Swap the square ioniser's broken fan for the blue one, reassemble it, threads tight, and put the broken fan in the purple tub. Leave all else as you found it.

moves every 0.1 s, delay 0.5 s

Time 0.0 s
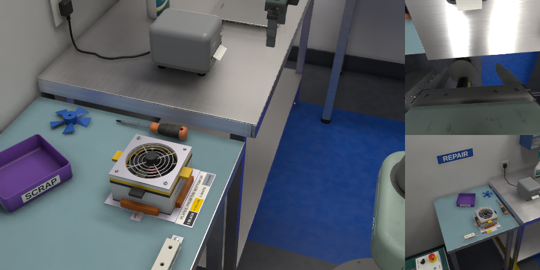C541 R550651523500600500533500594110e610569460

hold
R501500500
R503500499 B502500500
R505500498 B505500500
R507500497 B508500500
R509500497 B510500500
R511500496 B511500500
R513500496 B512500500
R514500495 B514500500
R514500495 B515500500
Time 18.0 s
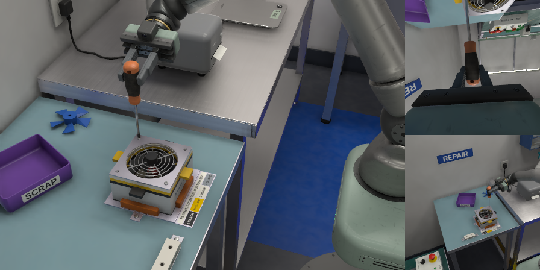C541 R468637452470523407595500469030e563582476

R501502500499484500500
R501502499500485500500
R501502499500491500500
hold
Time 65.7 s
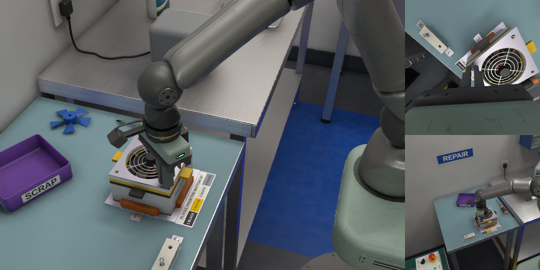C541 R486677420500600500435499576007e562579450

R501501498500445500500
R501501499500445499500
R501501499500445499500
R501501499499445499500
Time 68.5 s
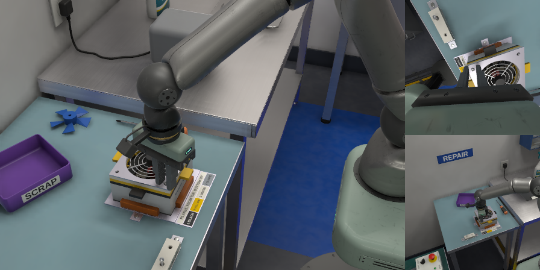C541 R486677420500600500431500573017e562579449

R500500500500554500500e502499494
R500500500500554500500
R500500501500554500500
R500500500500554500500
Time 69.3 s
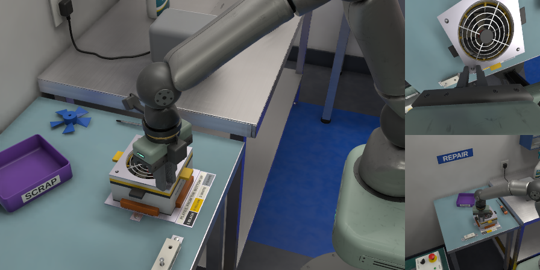C541 R486677420500600500572500569017e564578442

R500500500501554500500
R500500500501550500500
R500500500500532500500
R500500500500509500483
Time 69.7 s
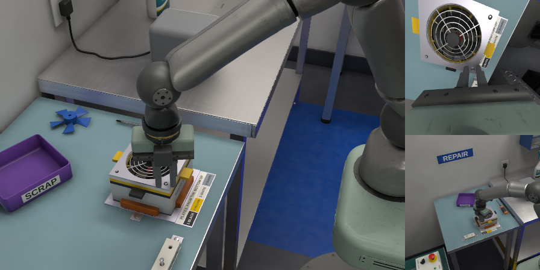C541 R486677420500600500600500494017e565578437

R500500500500480500500
R500500499500456500500
R500500499500447500500
R500500499500445500500
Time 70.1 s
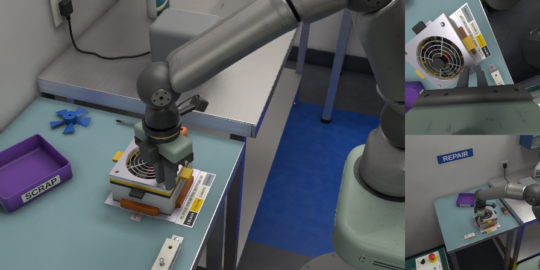C541 R486677420500600500564500423017e566578433

R500500499499445500500
R500500499499445500500
R500501499500445500500
R501501499500446499500
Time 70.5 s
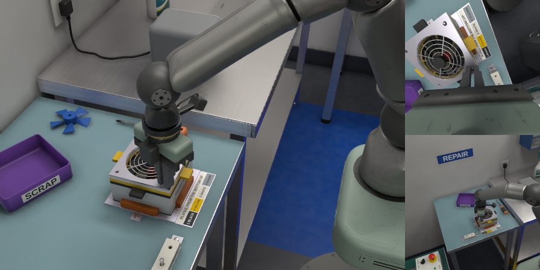C541 R486676420500600500586500448007e565578435

R501501499500446499500
R501501499500445499500
R501501499500445499500
R501501499500446499500
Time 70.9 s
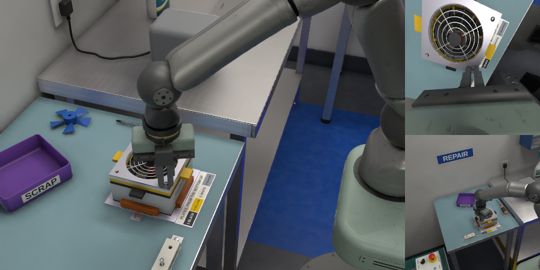C541 R486676420500600500598500519007e565577438

R501501499500446499500
R501501499500445499500
R501501499500445499500
R501501499500446499500
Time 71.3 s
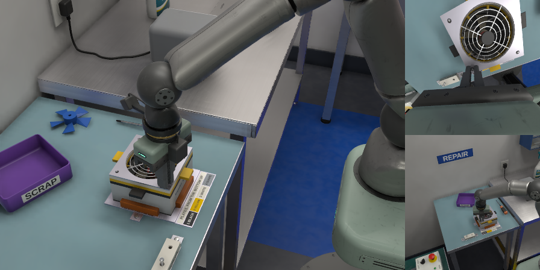C541 R486676420500600500552500586007e564578443

R501501499500446500500
R501501499499445500500
R501501500500445499500
R501501500500446499500e494505516
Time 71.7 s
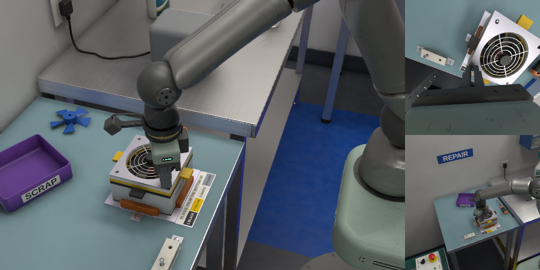C541 R486676420500600500471499596007e562578447

R500501500500446499500
R500501499500445500500
R500501499500445500500
R500501499499446500500
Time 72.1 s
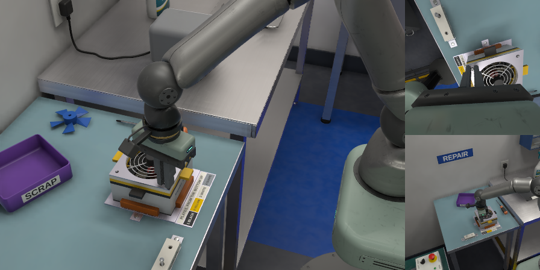C541 R486676420499600500410499543007e561579452

R500501499499446499500
R500501499500445500500
R500501499500446500500
R500501499500450500500
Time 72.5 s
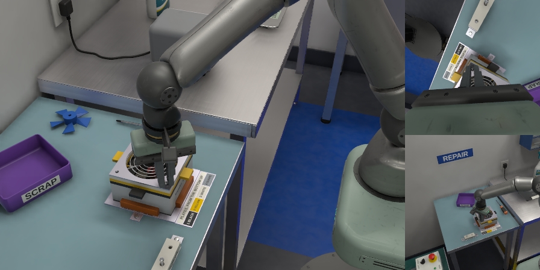C541 R486676420500600501412500452007e558581460

R500501499499468500500
hold
hold
hold
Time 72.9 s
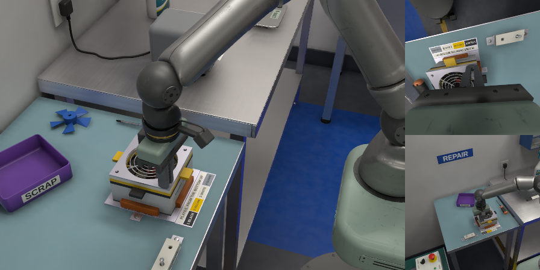C541 R486676420500600501476501403007e556584467

R500501499500523500510
R500501499500546500509
R500501500500554500500
R500500501499555500500
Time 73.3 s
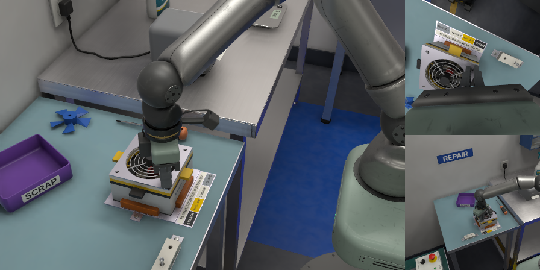C541 R486676420500600500514500401007e555586470

R500500500500555500500
R500500500500555500500
R500499500500554500500
R500500500500554500500
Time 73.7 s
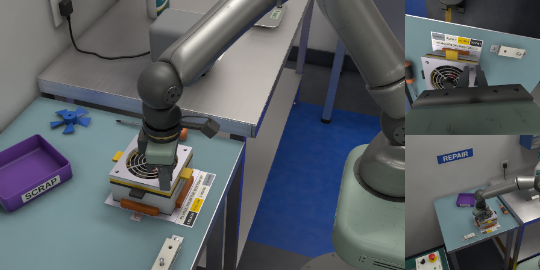C541 R486677420500600500471500404016e557583464

R499500500500554500500
R500500500500554500500
R500500500500554500500
R500500500500554500500
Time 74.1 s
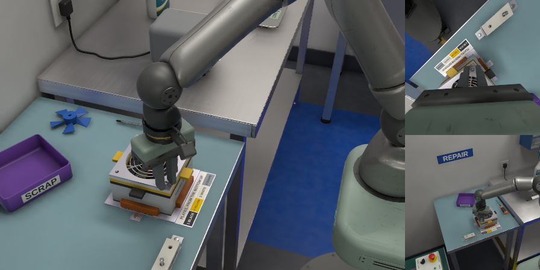C541 R486677420500600500414500449016e559581459

R500500500500554500500
R500500500500554500500
R500500500500554500500
R500500500500554500500
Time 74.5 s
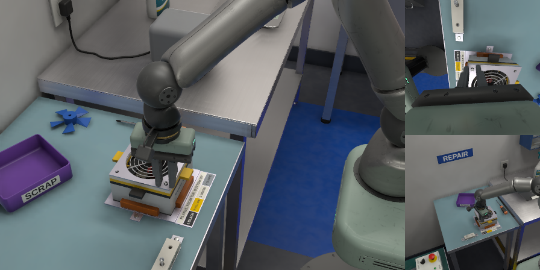C541 R486677420500600500404500529016e561579453

R500500500500554500500
R500500500500554500500
R500500500500554500500
R500500500500555500500
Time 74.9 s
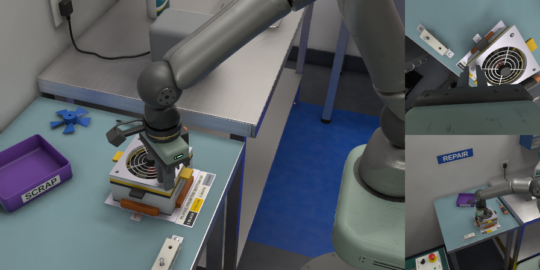C541 R486676420500600500467500594016e563578447

R500500500500554500500
R500500500500554500500
R500500500500555500500
R500500500500554500500
